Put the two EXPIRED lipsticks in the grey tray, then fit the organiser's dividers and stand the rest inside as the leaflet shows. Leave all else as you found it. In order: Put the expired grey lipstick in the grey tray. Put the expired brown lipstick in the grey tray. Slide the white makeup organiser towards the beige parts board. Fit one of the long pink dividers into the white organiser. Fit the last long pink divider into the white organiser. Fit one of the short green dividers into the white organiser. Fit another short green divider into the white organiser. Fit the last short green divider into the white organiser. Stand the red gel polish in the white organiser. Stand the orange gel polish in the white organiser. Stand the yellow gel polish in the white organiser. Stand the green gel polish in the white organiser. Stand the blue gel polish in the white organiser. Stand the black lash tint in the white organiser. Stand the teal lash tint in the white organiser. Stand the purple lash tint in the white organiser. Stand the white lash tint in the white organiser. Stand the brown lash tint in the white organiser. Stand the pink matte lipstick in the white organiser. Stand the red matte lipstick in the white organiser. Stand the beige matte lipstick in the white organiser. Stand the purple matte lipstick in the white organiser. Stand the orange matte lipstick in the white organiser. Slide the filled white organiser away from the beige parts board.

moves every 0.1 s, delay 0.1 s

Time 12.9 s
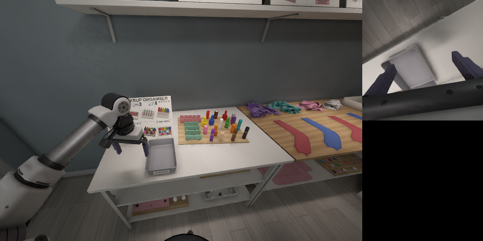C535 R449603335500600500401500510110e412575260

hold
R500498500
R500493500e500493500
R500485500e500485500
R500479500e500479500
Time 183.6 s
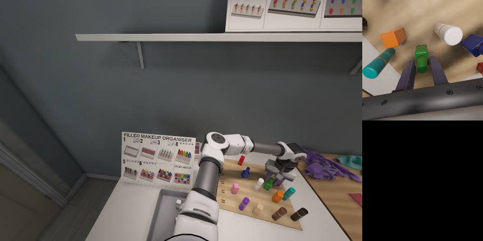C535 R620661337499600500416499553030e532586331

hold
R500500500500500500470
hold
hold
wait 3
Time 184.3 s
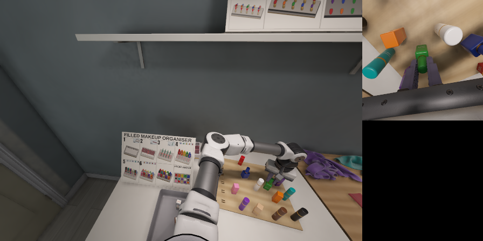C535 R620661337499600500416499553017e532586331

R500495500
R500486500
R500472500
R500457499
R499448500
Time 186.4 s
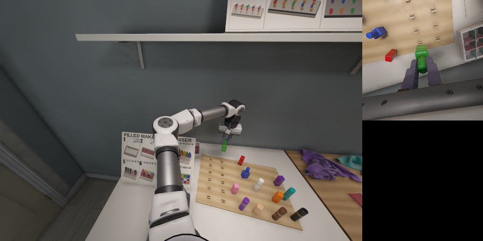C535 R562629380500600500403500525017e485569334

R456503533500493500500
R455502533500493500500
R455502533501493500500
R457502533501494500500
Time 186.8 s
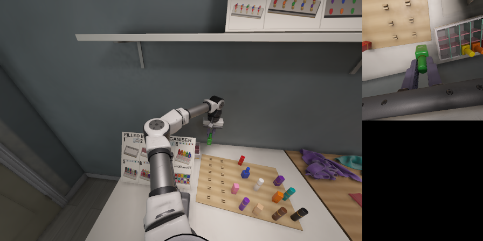C535 R543630394500600499401500515017e478571332

R458502532500494500500
R464502527500494500500
R473502520501496501500
R484501513501498501500
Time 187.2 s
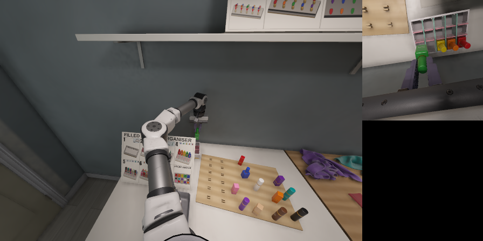C535 R525631407500600499400500506017e477572332

R493500506
R498500502
hold
R500499500
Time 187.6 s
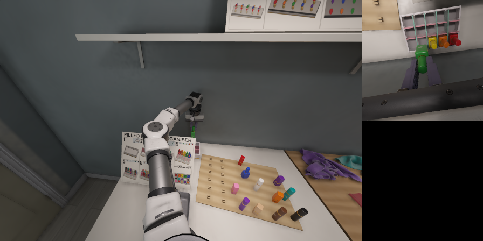C535 R520632411499600500400499504017e477573332

hold
hold
R500510500
R500521500500499500500
R501531500
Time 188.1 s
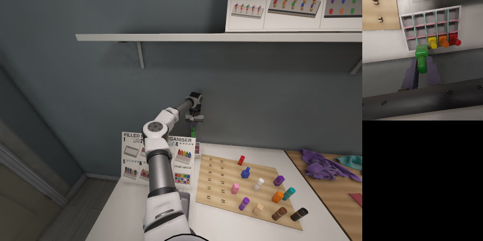C535 R520633411499600500400499504017e477573332

R501533500500499500500
R500529499
R500521500
R500518500
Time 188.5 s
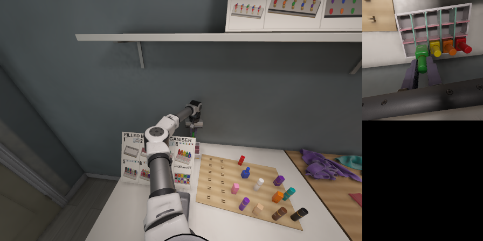C535 R521646411499600500400499503017e477580333

R500518500
R500520500
R500520500
R500515500
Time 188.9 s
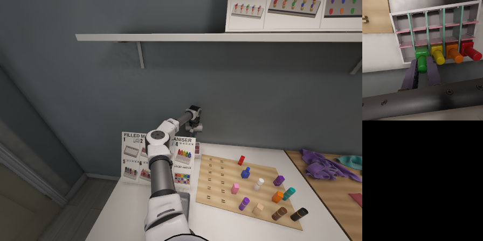C535 R521655411499600500400499502017e478584333

R499510500
R500505500
hold
hold
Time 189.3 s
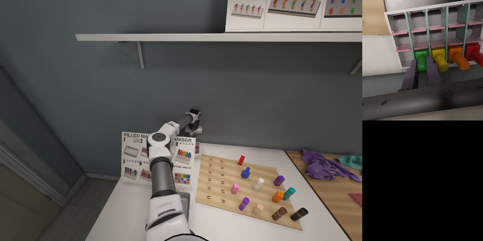C535 R521659411499600500400499503017e479587333

R500501500500500500514
R500501500500500499513
hold
hold
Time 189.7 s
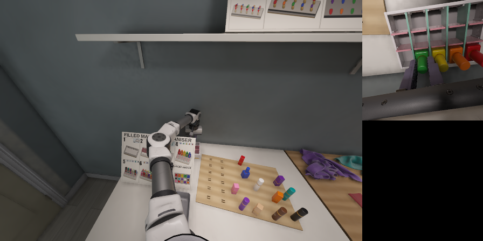C535 R521660411499600500400499503029e478587333

hold
hold
R500496500
R500489500
R500481500
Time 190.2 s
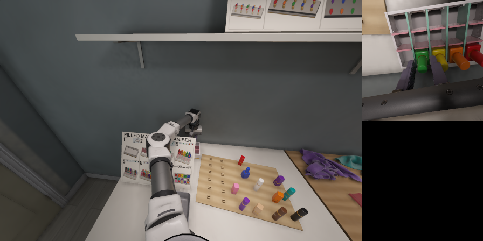C535 R521659411500600500400500503030e478587333

R501474499
R506471496499495501500
R512469492499488500500
R520475485500484500500
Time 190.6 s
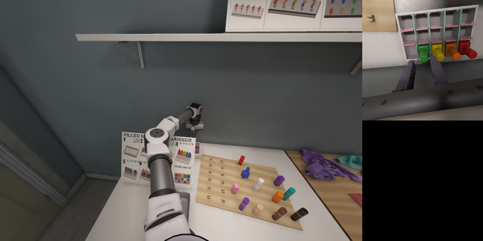C535 R522647410499600500400499497030e477581333

R527487480500482500500
R531497477500482500500
R532501476500482500500
R532501475499482500500
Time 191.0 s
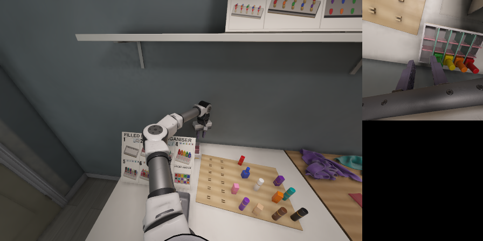C535 R534642401499600500404499471030e477577332

R532500474499482500500
R532500475500482500500
R532500475500482499500
R532500475500482499500e510502503
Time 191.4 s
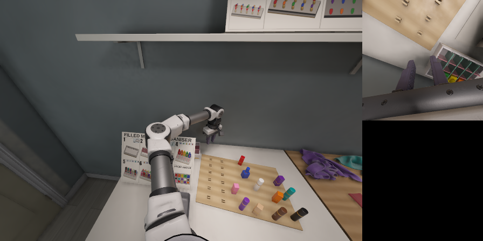C535 R548642390499600500416499446030e479575333

R532500475500482500500
R531500475500482500500
R532499475500482500500
R532500474500482500500
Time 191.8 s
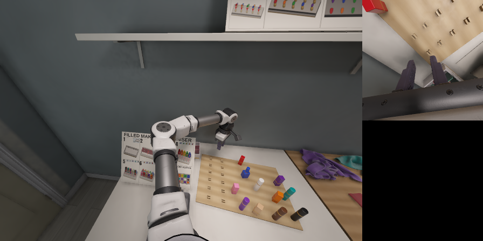C535 R562642379500600500434500425030e484575334

R532500474500482500500
R531500475500482499500
R531501475499482499500
R532501475499482500500
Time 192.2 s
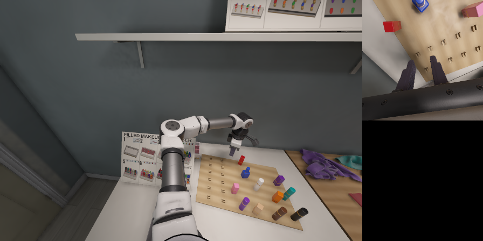C535 R576642368500600501456500410030e492574335

R532502474500482500500
R531504475500482500500
R529506476500483500500
R524508481500485500500
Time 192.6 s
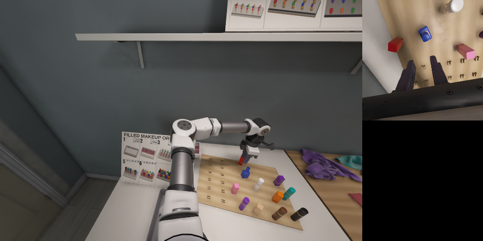C535 R589643357499600500482500402030e502574336

R516510488500489500500
R507510495500494500500
R502507498
hold
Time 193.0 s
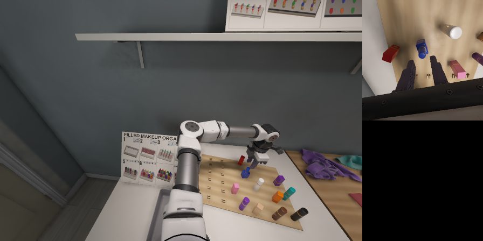C535 R595647352499600500496500400030e508575336

R500501500500500499500
R500500500
hold
hold
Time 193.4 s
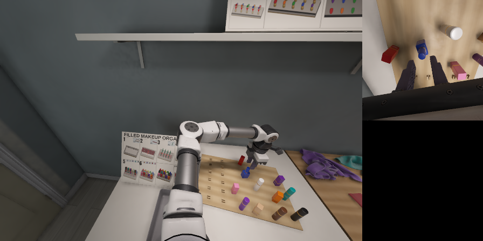C535 R595648352500600500496500400030e508576336

R501507500
R501515501
R501521501500500501500
R501522500
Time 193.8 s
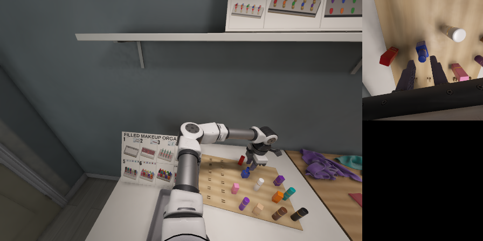C535 R596652352500600500496500400030e509577336

R500519500
R500515500
R500510500
R500505500
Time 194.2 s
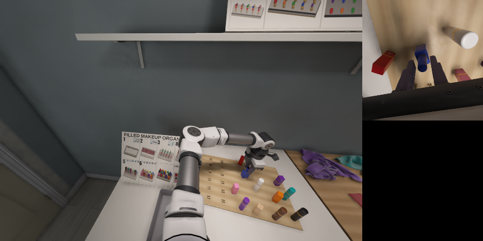C535 R596660352499600500496500400030e510581336

R500502500
hold
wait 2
R500500500500500500470
hold
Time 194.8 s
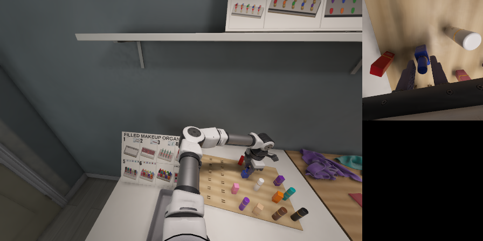C535 R596660352499600500496500400030e510582336

hold
hold
hold
hold
R500495500
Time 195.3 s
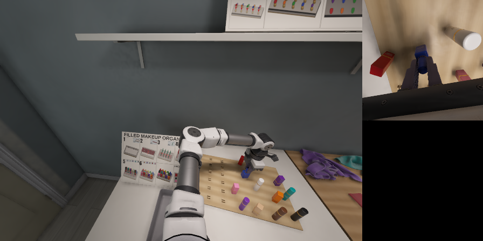C535 R596660352499600500496500400017e510582336

R500486500
R500473500
R500459500
R500451500
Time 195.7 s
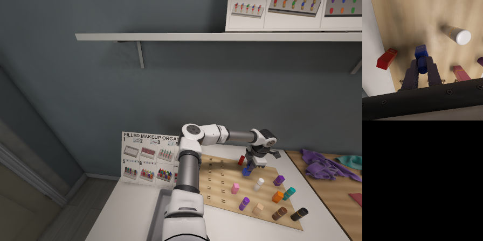C535 R596652352499600500496500400017e509579336

R499448500
R495454503500505500500
R489465508500512500500
R483478514499517500500
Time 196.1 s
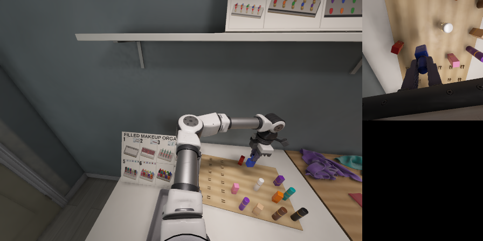C535 R594631353499600501491501400017e507568335

R478489519499518500500
R476495521500518500500
R475499522500518500500
R475501522500518500500
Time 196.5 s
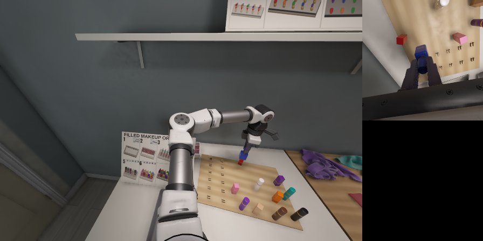C535 R585627361500600500464500407017e500566335

R475502522500518500500
R475502522501518501500
R475502522501518501500
R475502522500518500500
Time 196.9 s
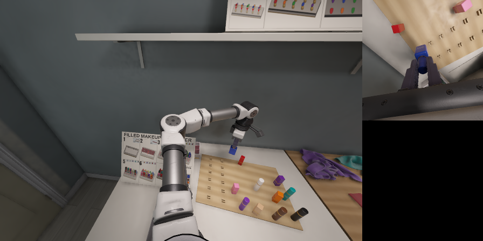C535 R574628371499600501440500420017e493568335

R474502522500518500500
R474502522500519500500
R475502522500518500500
R475502522500518500500
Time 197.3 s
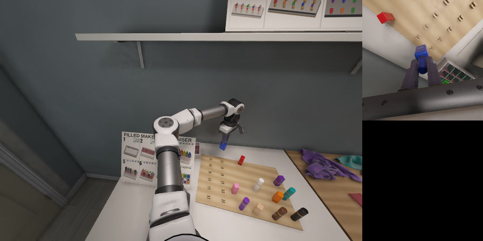C535 R563629381500600500420500440017e487569334

R475502522500518500500
R475502521500518500500
R475502521501518501500
R475502522501518501500
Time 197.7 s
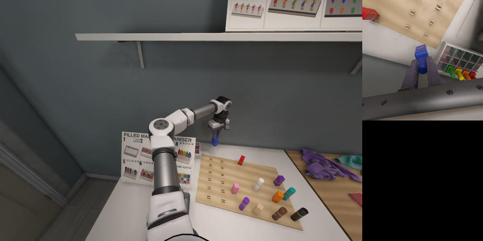C535 R552630390500600500407500463017e483571333

R475502522500518500500
R475502522500519500500
R475501522501519500500
R475502521501518500500
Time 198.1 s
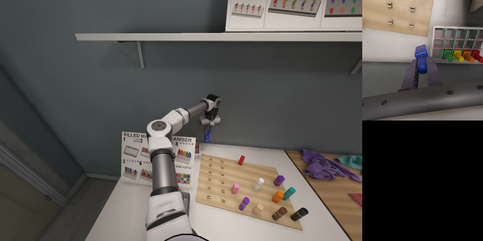C535 R541630400499600500400499491017e481572333

R476502520500517500500
R480502518500515500500
R485501513500511500500
R490500508501506501500
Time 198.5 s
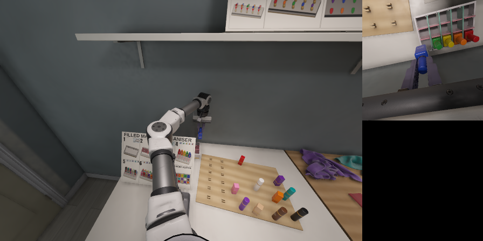C535 R531631408500600500401500514017e481574333

R495500504
R498500502500501500500
hold
hold
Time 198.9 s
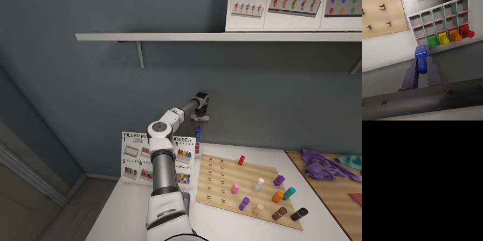C535 R529631410499600501402499519017e481574333

hold
R500509500
R500521500
R500530500
R500533500
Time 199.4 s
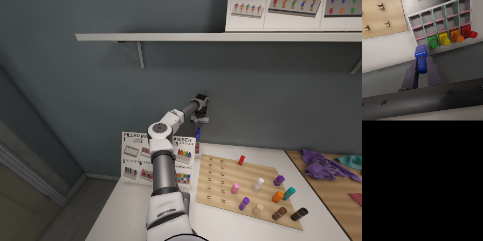C535 R529636410499600501402499519017e481576334

R500528500
R500522500
R500519500
R500519500
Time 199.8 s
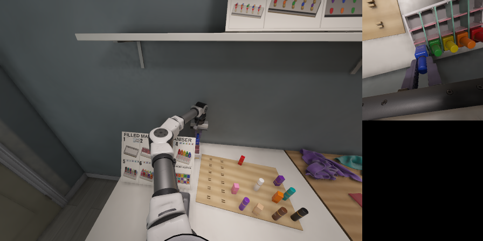C535 R529648410499600501402499519017e481582334

R500519500
R500519500
R500516500
R500510500
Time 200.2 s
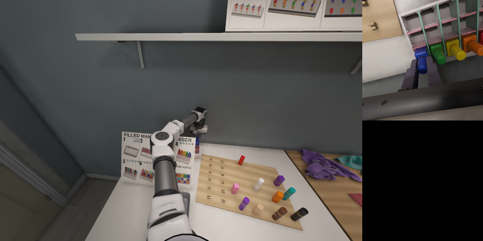C535 R529657410499600501402499519017e482587334

R500505500
hold
hold
R500501500500500500515
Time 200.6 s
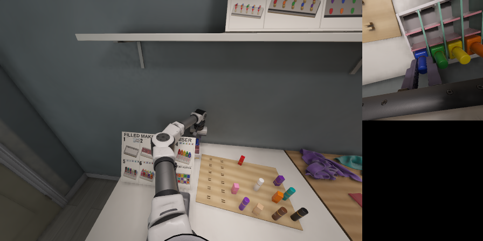C535 R529659410499600501402499519017e482588334

R500501500500500500513
hold
hold
hold
hold
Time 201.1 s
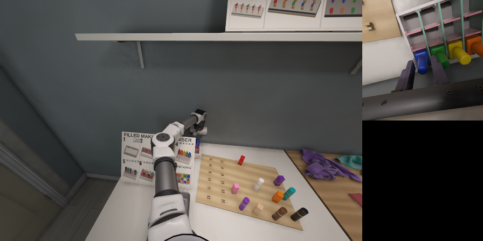C535 R529659410499600501402499519031e482588334

R500496500
R500488500
R501479499
R501472499
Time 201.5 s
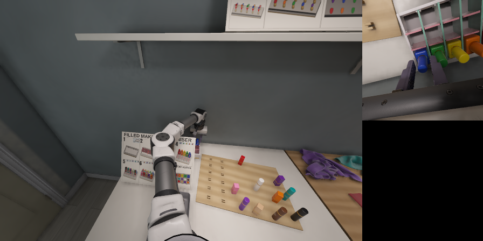C535 R529657410499600501402499519030e482587334

R508470492
R520471478500499500500
R530479467
R535490462
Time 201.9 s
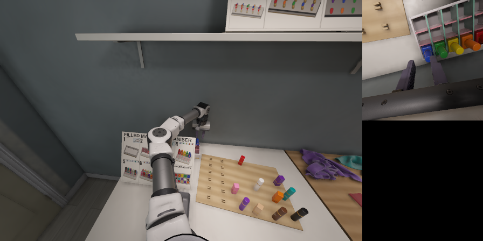C535 R534645405500600501402499518030e479580333

R538499460499499500500
R539502459
R538502459e507502502
R538501459e511502503
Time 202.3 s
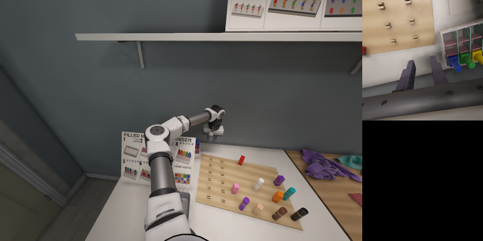C535 R549643388499600501401499517030e479578333

R539501459499499500500e513503503
R539501460
R538502460
R538503459
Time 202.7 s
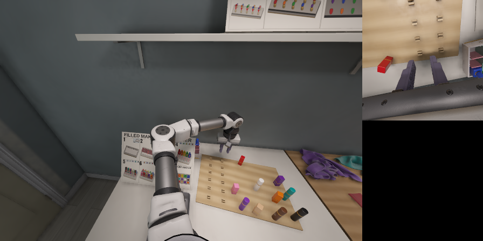C535 R566643370499600501401499516030e484579334

R538502459500499500500
R538501459
R538501459
R539501459
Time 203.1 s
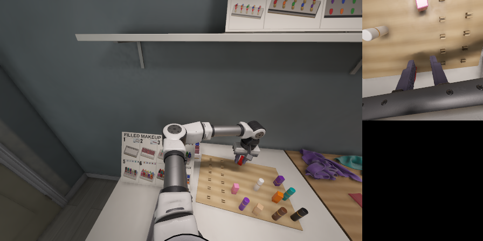C535 R583644352499600501401499515030e495579336

R539502459499499499500
R538502459
R538501459
R538501459500499500500
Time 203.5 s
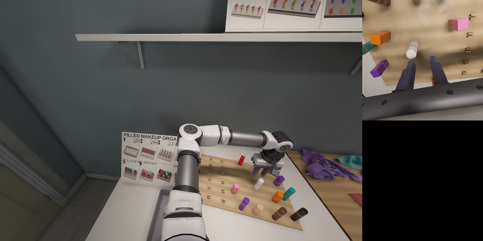C535 R599645334500600500401500514030e510579336

R538501460
R538501460
R537502459
R536502460
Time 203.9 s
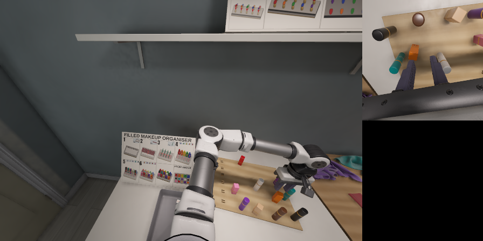C535 R616645317499600500401499513030e528579332

R531501466500499500500
R523500475
R514500485
R507500493
